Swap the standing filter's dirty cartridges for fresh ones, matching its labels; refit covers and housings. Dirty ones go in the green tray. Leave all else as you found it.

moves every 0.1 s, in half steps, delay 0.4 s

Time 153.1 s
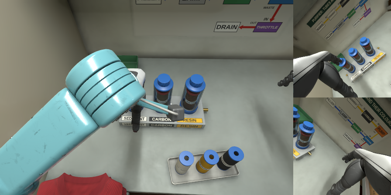C554 R597604321500600500504500600096t515488623i521606624m504606625e668567286 L489589310500600500496500400096t515512623i521394624m504394625e435579253

hold
R500502500 L500502500
Re500496498 Le499492492
Re500492496 Le496482483
R500500500e501488492 Le495474477
Re501486492 L500502500e495470475
Re501482490 Le495466473
Re501482490 Le495462473
Re501478490 Le495458473
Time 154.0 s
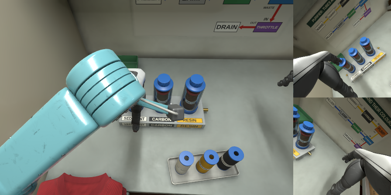C554 R597604321500600500504500600096t515488623i521606624m504606625e668566286 L489590310500600500496500400096t515512623i521394624m504394625e434578251

Re501482490 Le497464477
R500500500e499482490 L500500500e498466482
Re499482492 Le498468484
Re501486494 L500498500e498474488
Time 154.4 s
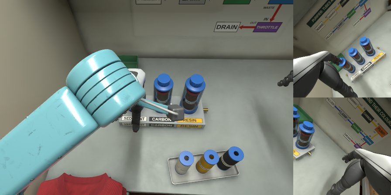C554 R597605321500600500504500600096t515488623i521606624m504606625e668562284 L489590310500600500496500400096t515512623i521394624m504394625e433571246

R500498500 L500498500e499482492
hold
hold
R500500500
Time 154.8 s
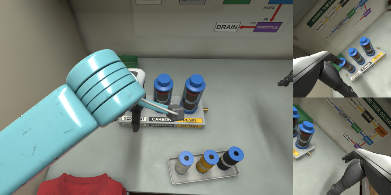C554 R597605321500600500504500600096t515488623i521606624m504606625e668558282 L489590310500600500496500400096t515512623i521394624m504394625e433563242

hold
hold
hold
B499501496
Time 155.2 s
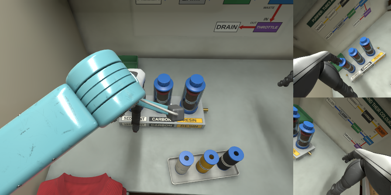C554 R597605321500600500504500600096t515488623i521606624m504606625e668557281 L489590310500600500496500400096t515512623i521394624m504394625e433561241

B498504485
B496509471
B494514458
B492517446
B491519437
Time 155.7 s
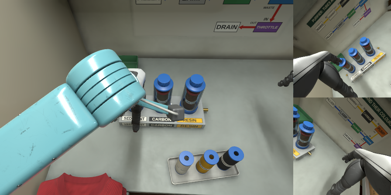C554 R597605321500600500505500600096t515488623i521606624m504606625e668557281 L489589310500600500495500400096t515512623i521394624m504394625e433561241

B490521432
B490523429
B490523429
B491521433
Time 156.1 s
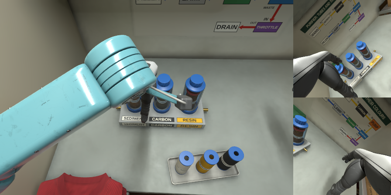C554 R604604316500600500514500599096t515488623i521606624m504606625e671557266 L495589315500600500486500401096t515512623i521394624m504394625e432561255

B492519439
B493516448
B494512459
B496508473
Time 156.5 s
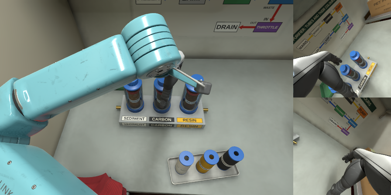C554 R617604299500600500538500593096t515488623i521606624m504606625e671557238 L512589325500600500462500407096t515512623i521394624m504394625e436561280

B498504487
hold
hold
hold
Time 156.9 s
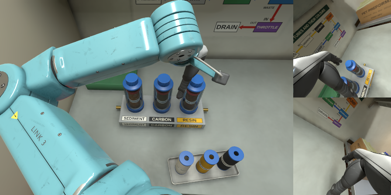C554 R624604288500600500551500586096t515488623i521606624m504606625e667557218 L523589329500600500449500414096t515512623i521394624m504394625e442561297

hold
L495504507
L488512517t500498501i500502501m500503500
L474522531t500492501i500508501m500508500
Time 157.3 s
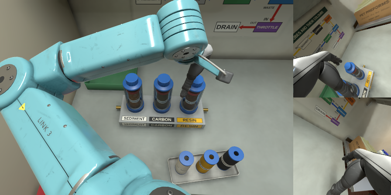C554 R625604285500600500554500584096t515488623i521606624m504606625e666557215 L526589330500600500446500416096t515512623i521394624m504394625e443561299

L464530548t500489501i500511501m500512500
L454540559t500488500i500513500m500512500
L451548566t500488500i500511500m500512500
L454546563t500495500i500503500m500502500
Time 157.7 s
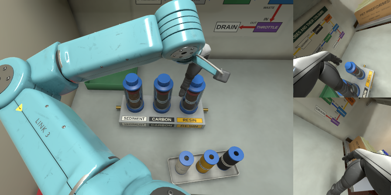C554 R625604285500600500554500584096t515488623i521606624m504606625e666557215 L525590331500600500446500416096t515512623i521394624m504394625e441560298

L459540551t501478499i500513500m500508499
L471528535t500497500i500503500m500504500
L483520520t500487499i500508500m500506500
L493510509t499507500i500497500m500500501
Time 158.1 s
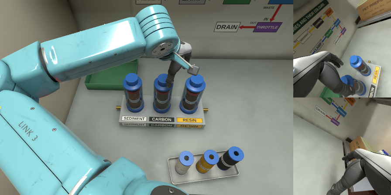C554 R625604285500600500554500584096t515488623i521606624m504606625e666557215 L516599343500600500446500416073t515497624i521410625m504409625e436554292

hold
Lm500499500
hold
hold
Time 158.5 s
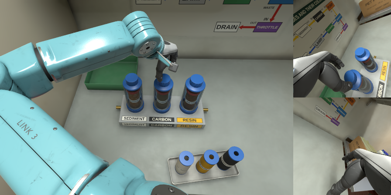C554 R625604285500600500554500584096t515488623i521606624m504606625e666557215 L509605351500600500446500416054t516486624i521418626m504415625e436553291

L502508500
L504520500t500496500i500502500m500503500
L504534502t500495500i500504500m500505500
L502540502i500504500m500505500
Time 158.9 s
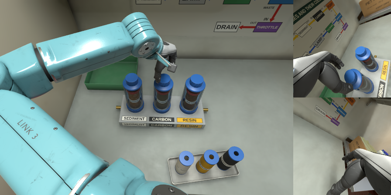C554 R625604285500600500554500584096t515488623i521606624m504606625e666557215 L509606352500600500446500416061t515491624i521415626m504415625e436553291

L500536500t500496500i500502500m500501500
L500526500t501487499i500508499m500504499
L500514500t500496500i500505500m500505500
L500506500t500494500i500509500m500510500
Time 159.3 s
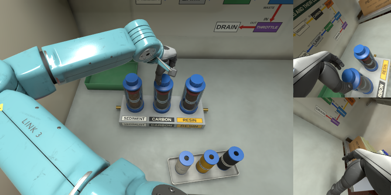C554 R625604285500600500554500584096t515488623i521606624m504606625e666557215 L510611352500600500446500416055t515488624i521418626m504418625e436554292

L500502500t500503500i500511500m500511500
Li500512500m500512500
L500502500t500491499i500505499m500502499
Lt502470493i499514495m500505497
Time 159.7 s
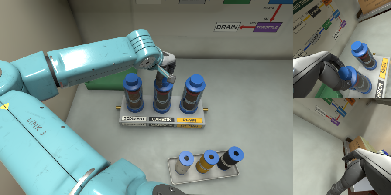C554 R625604285500600500554500584096t515488623i521606624m504606625e666557215 L510615352500600500446500416043t515481624i521424625m504423625e436555292

L499502496500496500500t504455483i499524490m500510495
L498502498500478500500t505454481i499529489m500514495
L500502500500456500500t505455480i499531488m501517494
L500500502500432500500
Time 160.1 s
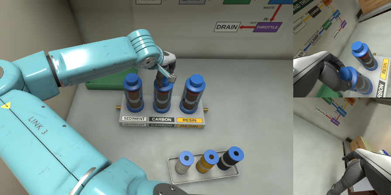C554 R625605285500600500554500584096t515488623i521606624m504606625e666557215 L510616353500600500446500416038t515482624i521430626m504430625e437555292

L498500502500414500500
L496500503500408500500t514456481m499520493
L496500501500406500500
L496500501498406502500t517456480e574570550
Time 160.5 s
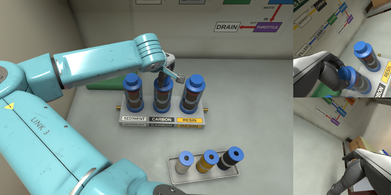C554 R625604285500600500554500584096t515488623i521606624m504606625e666557215 L510616352500600500465500406034t509478624i523430625m505427625e437557293

L498500500498410502500t511465488i496522492m501514495
L500500498500426502500t500487497i499508498m501504499e564518540
L502502498500444502500t494500499i501501500m501498500e540468535
L500500498500464502500t495501499i501500500m501498500e525452527
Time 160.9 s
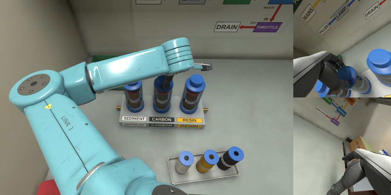C554 R625604285500600500554500584096t515488623i521606624m504606625e666557215 L510616352501600501522500402034t509478624i525431625m504428625e446571301

L498500498500482500500t498501500i500499500m500498500
L498500498498510500500t499502500i500499500m500498500
L498500498498542500500t501506500i499496500m500495500
L498502500500572500500t504508501i498490500m500492500
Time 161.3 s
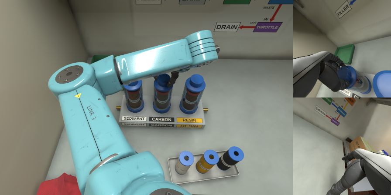C554 R625604285500600500554500584096t515488623i521606624m504606625e666557215 L510616353500600500572500431037t509480624i525429625m504426626e459574310

L498502500500592500500t505505501i497491500m500495500
L500500500500604500500t505502501i497496500m500499500
L500498498500608498500t503499500i498501500m500502500
L500498498500606498500t502499500
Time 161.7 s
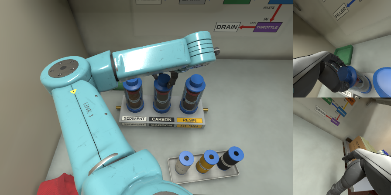C554 R625604285500600500554500584096t515488623i521606624m504606625e666557215 L510616352500600500560500420045t508484624i525425626m504422626e457570310

L500498500500602498500
L500498502500596498500
L500498502500586498500
L498498504500580498500
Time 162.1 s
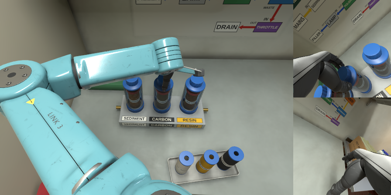C554 R625604285500600500554500584096t515488623i521606624m504606625e666557215 L510616352499600500499500400053t514487625i522419626m504419626e442562299

L500500504500580498500
L502500502500582498500
L502500500500586500500
L500498500500594500500
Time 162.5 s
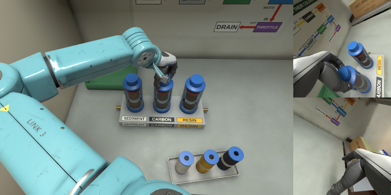C554 R625604285500600500554500584096t515488623i521606624m504606625e666557215 L510616352499600500429499429051t514487624i521420626m504420626e436556292

L500498500500602500500e554528553
L502500498502608500500
L502500500502608500500
L500502498500608502500
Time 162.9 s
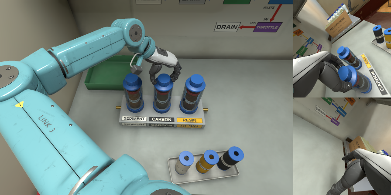C554 R625604285500600500554500584096t515488623i521606624m504606625e666557215 L510616352500600500401500483051t514487624i521420626m504420626e439560296

L500500500500604502500t501497500i500504500m500504500
L500500500500588502500t501495500i500505500m500506500
L500502500502568502500i500505500m500506500
L498500500502538502500t500496500i500505500m500505500
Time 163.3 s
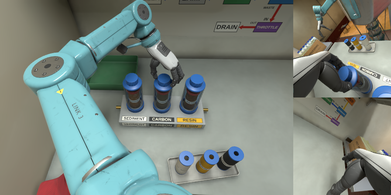C554 R625604285500600500554500584096t515488623i521606624m504606625e666557215 L510616352501600500413501549051t514487624i521420626m504420626e453566308

L500500500500508502500t500496500
L500500500500472502500i500503499m500501499
L500502500500442502500t501487497i499509498m500504498
L498500500500416500500t502478495i499514497m500506498e428490467
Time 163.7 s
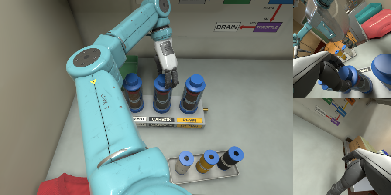C554 R625604285500600500554500584096t515488623i521606624m504606625e666557215 L510616352501600500463501593042t515482625i521425626m504426626e469569316

L498500500500402500500t503480495i499512497
L498500500500394500500t503481496i499513497m500506499
L500500500500392500500t504484497i500511498
L500500498500392498500t504486497i500510498m500505499
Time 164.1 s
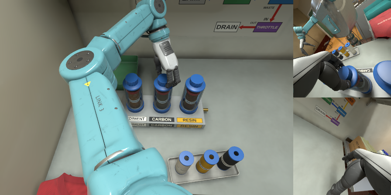C554 R625604285500600500554500584096t515488623i521606624m504606625e666557215 L510616352500600500446500584038t514481624i521428625m504429625e466569315

L498500498500394498500t503488498i500509499m501503500
L500500498500404498500t503490499i499507499m501502500
L500500496500412500500t503492499i499506499
L500500496500418500500t503495499i499504499m500501499
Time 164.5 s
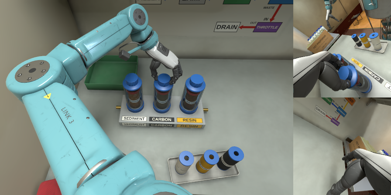C554 R625604285500600500554500584096t515488623i521606624m504606625e666557215 L510616353499600500401499515036t514480624i521428625m504430625e448565304

L500500496500420500500t503496499i500503499
L502500496500420500500t503497500m500501500
L502500496500414500500t503494500i500505500m500502500
L502500498500408500500t504489499i499508499m500504499
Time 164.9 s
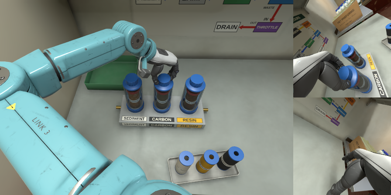C554 R625604285500600500554500584096t515488623i521606624m504606625e666557215 L510615353499600500414499449037t514480624i521428625m504429625e438558294

L502500498502400500500t504486497i499511498m500506498
L504500499502394500500t503488498i500509498m500505499e550538555
L504500500502392500500t503492498i500507498m500504499
L504500500500394500500t502494499i500506499m500503499
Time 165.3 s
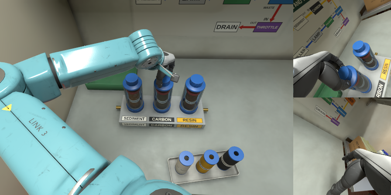C554 R625604285500600500554500584096t515488623i521606624m504606625e666557215 L509615352499600499459499409038t514480624i521427626m504428625e437557293

L504500500500404502500t501496500i500502500m500501500
L504500499500420502500t500499500i500499500m500499500
L504500499502448502500t501500500i500499500m500499500
L502500500500476502500t501501500i500498500m500499500
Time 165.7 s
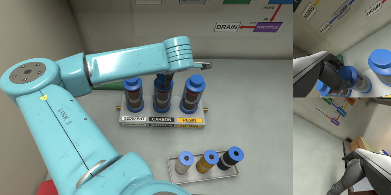C554 R625604285500600500554500584096t515488623i521606624m504606625e666557215 L509615352501600500534500406037t515481624i521428625m504429625e446564303

Lt501502500i500498500m500498500
Lt500503500i500497500m500497500
Lt500505500i500495500m500493500
Lm501495500
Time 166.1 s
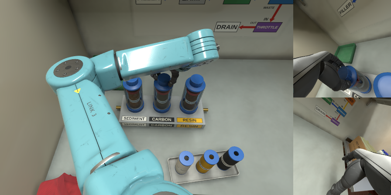C554 R625604285500600500554500584096t515488623i521606624m504606625e666557215 L510615352500600500573500431040t514481624i521426626m503427625e459571311

Lt501502500
L500500500500512500500
L500500500500536500500
L498500500500564500500
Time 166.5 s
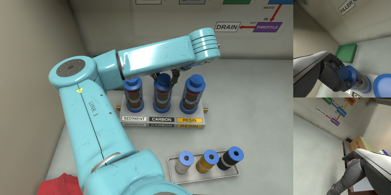C554 R625604285500600500554500584096t515488623i521606624m504606625e666557215 L510615352500600500575500434046t514484624i521422626m503423625e460571312

L500500500500588498500
L500500498500602498500
L500498498500606500500
L500500500500606500500
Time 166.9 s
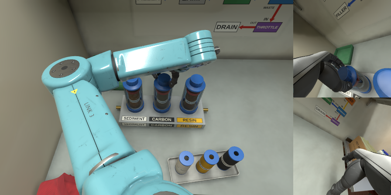C554 R625604285500600500554500584096t515488623i521606624m504606625e666557215 L510615352500600500567500425051t515486624i521420626m504420625e458570310

L500500500500602498500
L498498500500596498500
L498498502500588498500
L500498504500582498500
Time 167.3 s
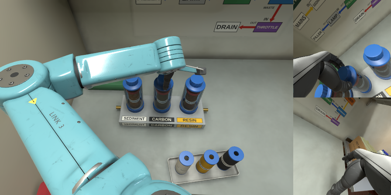C554 R625604285500600500554500584096t515488623i521606624m504606625e666557215 L510615352499600499493499400051t515486624i521420626m504420625e443562299

L500500502500580498500
L500500500500582500500
L500500500500584500500
L502500500500592500500
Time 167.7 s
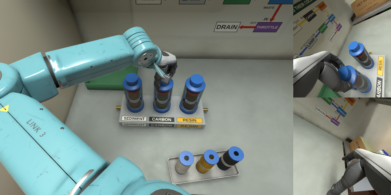C554 R625604285500600500554500584096t515488623i521606624m504606625e666557215 L510615352499600500431499427051t515486624i521420626m504420625e436556292

L502500500500602500500e552530553
L502500500500606500500
L502498500500608500500
L500502498500608500500
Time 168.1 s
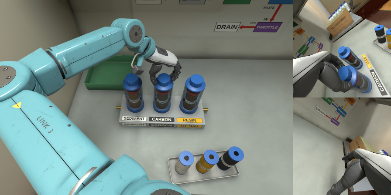C554 R625604285500600500554500584096t515488623i521606624m504606625e666557215 L509615352499600500402499479051t515486624i521420626m504420625e439559295

L500500500500606502500t500497500i500502500m500502500
L500500500502592502500t500494500i500505500m500505500
L500500500502572502500i500505500m500505500
L498502500500544502500t500495500i500505500m500505500
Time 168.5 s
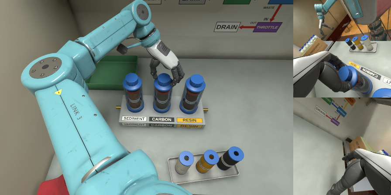C554 R625604285500600500554500584096t515488623i521606624m504606625e666557215 L510615352500600500411500545051t515486624i521420626m504420625e452566307

L498502500500516502500t500498500i500502500m500501500
L500500500502480502500t500486497i499509498m500504498
L500500500502448502500t501475493i499516496m500507497
L500500500500420500500t502472492i499517496m500508498e433490470
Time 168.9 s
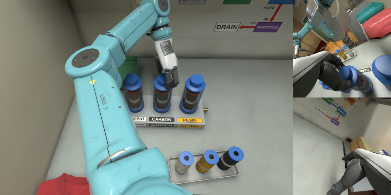C554 R625604285500600500554500584096t515488623i521606624m504606625e666557215 L510615352501600500462501592042t516482624i521425626m504425625e468569316

L500500500500402500500i499518496m500508499
L500500500500394498500t503475494i499517496m500507499
L500500500500394498500t503479495i499514497m500505499
L500500500500394500500t503483496i499511497m500503499
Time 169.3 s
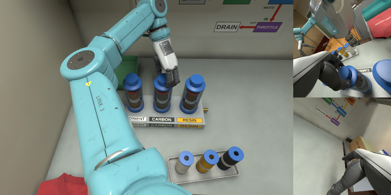C554 R625604285500600500554500584096t515488623i521606624m504606625e666557215 L510615352500600500443499582036t514479624i521427625m504428624e466569315

L500500500500394500500t503488498i499508499m500502500
L502500500500402498500t503491499i499506499m500501500
L502500500500412498500t502492499
L500500500500416498500t502492499i500506499
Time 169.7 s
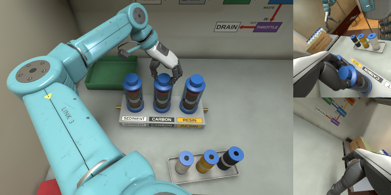C554 R625604285500600500554500584096t515488623i521606624m504606625e666557215 L510615352499600500402499519036t514479624i521427625m504429625e448565304

L500500500500418500500i500505499m500501500
L502500498500420500500t503492499
L502502500500416500500i499506499
L502500500500408500500
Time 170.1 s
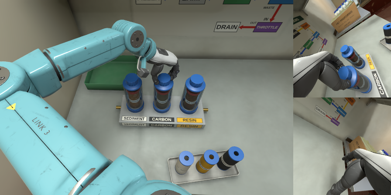C554 R625604285500600500554500584096t515488623i521606624m504606625e666557215 L510615352499600500412499452037t514480624i521427625m504428625e438558294

L502500502500402500500t504492499i499507499m501503499
L500500502502396500500t504491499
L500500502502392502500e563540562
L502500502500392502500
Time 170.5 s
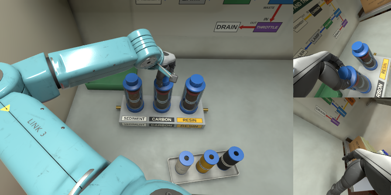C554 R625604285500600500554500584096t515488623i521606624m504606625e666557215 L510615352500600499456499410037t514479624i521426625m504427625e436557292

L502500502500400502500t501495499i500505499m500502499
L502500500500416502500t500499500i500501500m500501500
L500500500500440504500t500501500i500499500m500499500
L500500500500468504500t500502500i500498500m500498500
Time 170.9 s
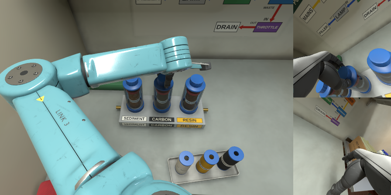C554 R625604285500600500554500584096t515488623i521606624m504606625e666557215 L510615352501600500520500402037t516479624i521426625m504427625e445564302

L500500500500500502500t500502500i500498500m500498500e502494502
L500500500500534500500t500503500i500497500m500497500
L500500500500566500500t500505500i500495500m500495500
L500500500500590500500i500497500m500496500
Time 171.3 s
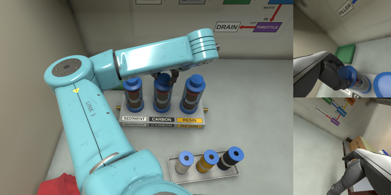C554 R625604285500600500554500584096t515488623i521606624m504606625e666557215 L510615352500600500574500432040t515480625i521425626m504426625e459570311

L498498500500602500500
L498498500500606500500
L500498500500606500500
L500500500500602500500
